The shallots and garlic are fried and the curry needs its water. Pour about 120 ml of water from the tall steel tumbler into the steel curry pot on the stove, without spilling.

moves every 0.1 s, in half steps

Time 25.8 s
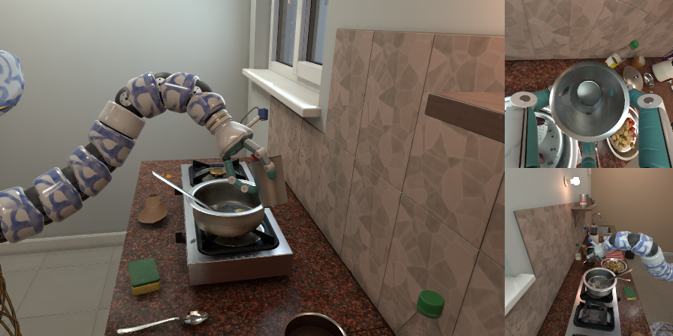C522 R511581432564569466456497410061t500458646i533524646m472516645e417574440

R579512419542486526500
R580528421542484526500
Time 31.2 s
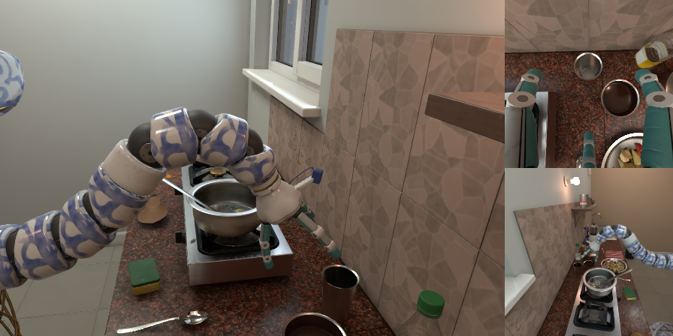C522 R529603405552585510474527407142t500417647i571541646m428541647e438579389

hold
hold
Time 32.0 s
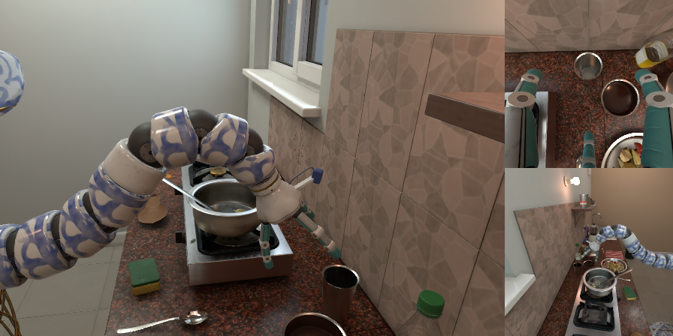C522 R529603405552585510474527407142t500417647i571541646m428541647e438579389

hold
hold
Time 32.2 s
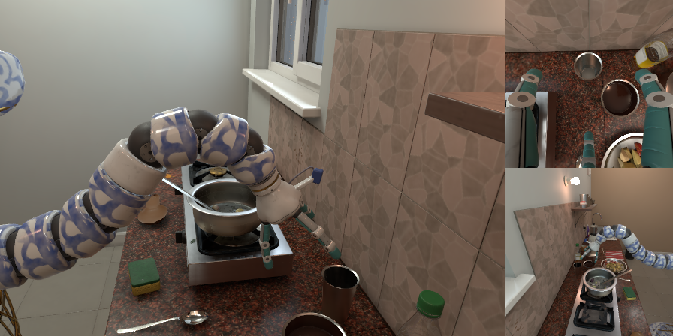C522 R529603405552585510474527407142t500417647i571541646m428541647e438579389

hold
hold
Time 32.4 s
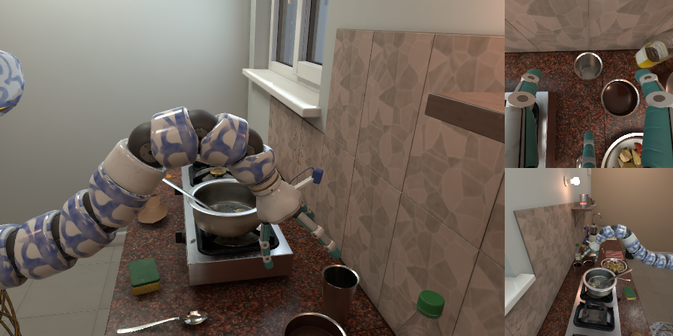C522 R529603405552585510474527407142t500417647i571541646m428541647e438579389

hold
hold
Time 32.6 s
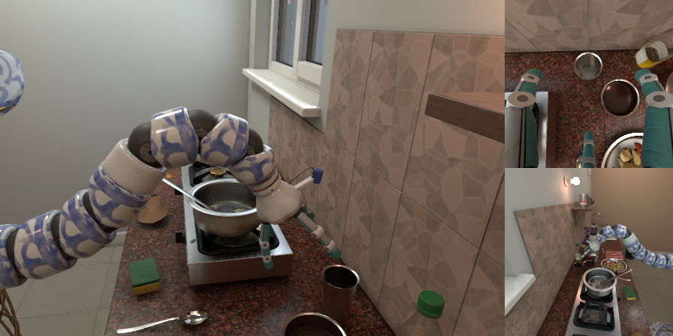C522 R529603405552585510474527407142t500417647i571541646m428541647e438579389

hold
hold
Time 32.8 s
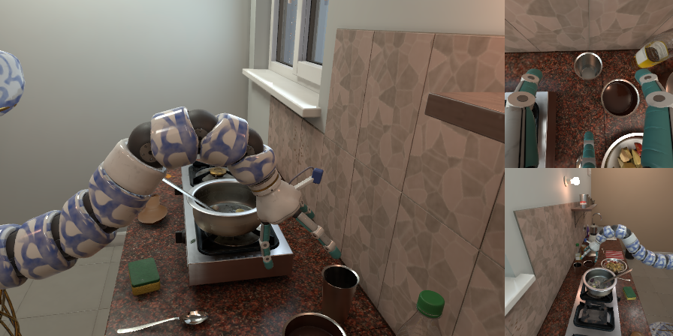C522 R529603405552585510474527407142t500417647i571541646m428541647e438579389

hold
hold
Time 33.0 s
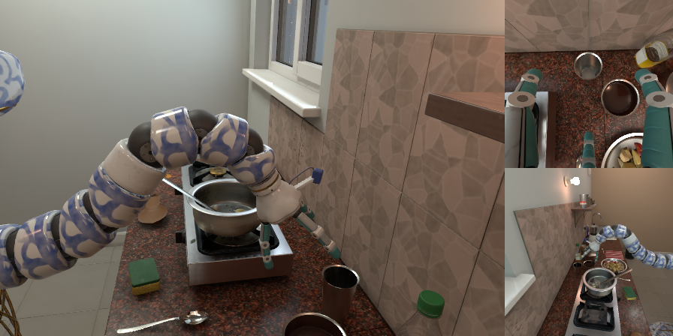C522 R529603405552585510474527407142t500417647i571541646m428541647e438579389

hold
hold
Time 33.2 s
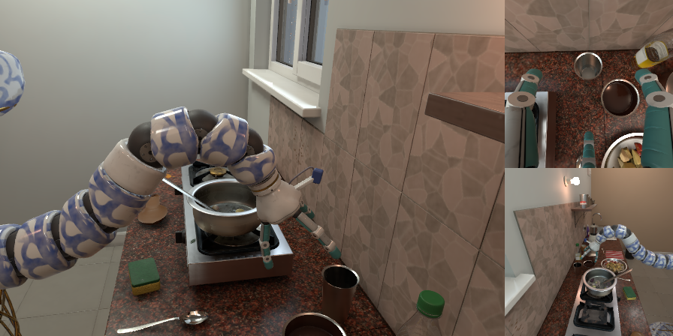C522 R529603405552585510474527407142t500417647i571541646m428541647e438579389

hold
hold
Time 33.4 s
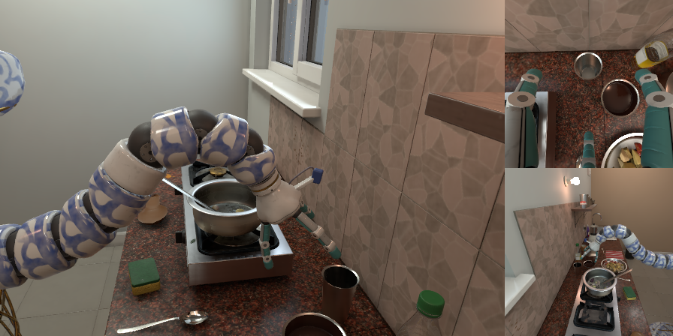C522 R529603405552585510474527407142t500417647i571541646m428541647e438579389

hold
hold
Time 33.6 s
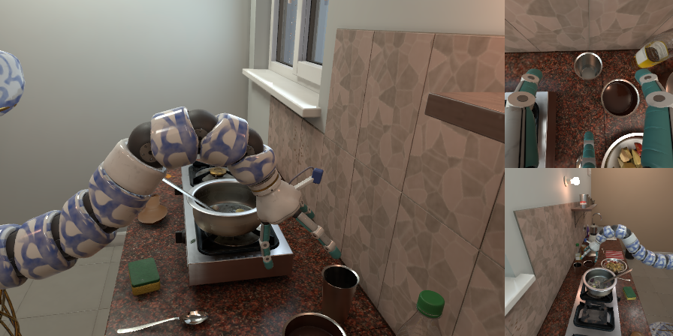C522 R529603405552585510474527407142t500417647i571541646m428541647e438579389

hold
hold
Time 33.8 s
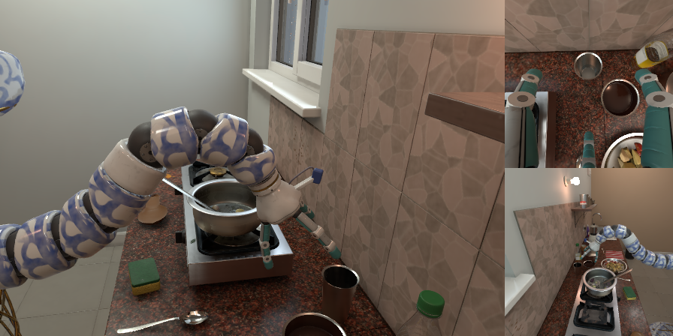C522 R529603405552585510474527407142t500417647i571541646m428541647e438579389

hold
hold
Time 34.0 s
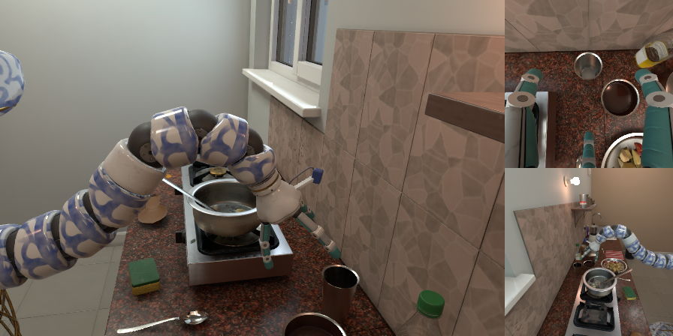C522 R529603405552585510474527407142t500417647i571541646m428541647e438579389

hold
hold
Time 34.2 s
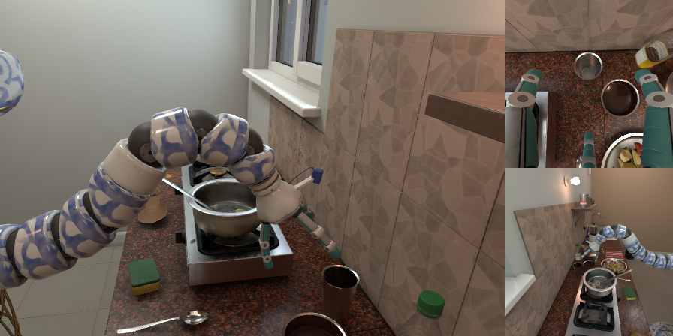C522 R529603405552585510474527407142t500417647i571541646m428541647e438579389

hold
hold
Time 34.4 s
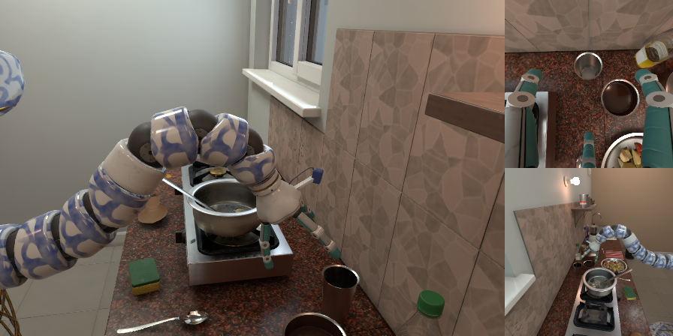C522 R529603405552585510474527407142t500417647i571541646m429541647e438579389

hold
hold
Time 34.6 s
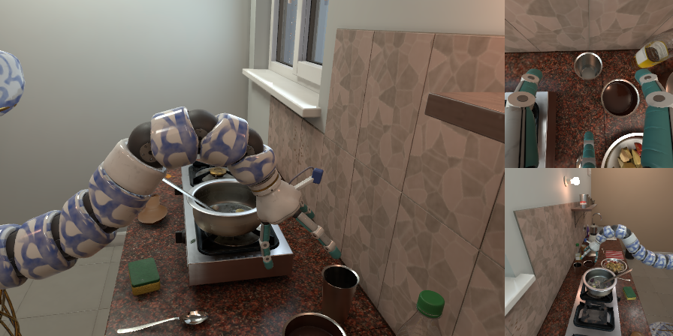C522 R529603405552585510474527407142t500417647i571541646m428541647e438579389

hold
hold
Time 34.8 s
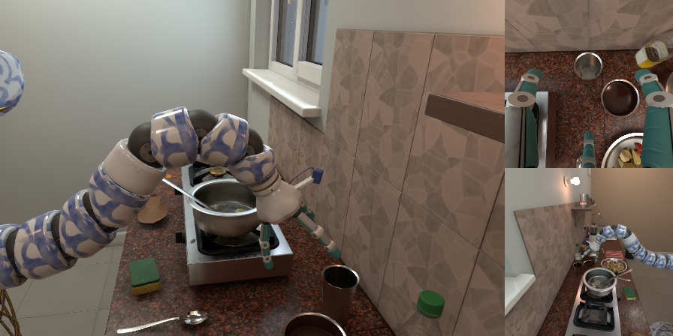C522 R529603405552585510474527407142t500417647i571541646m428541647e438579389

hold
hold
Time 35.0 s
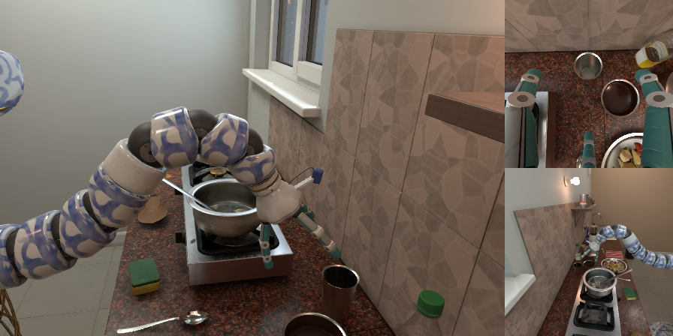C522 R529603405552585510474527407142t500417647i571541646m428541647e438579389

hold
hold
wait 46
done
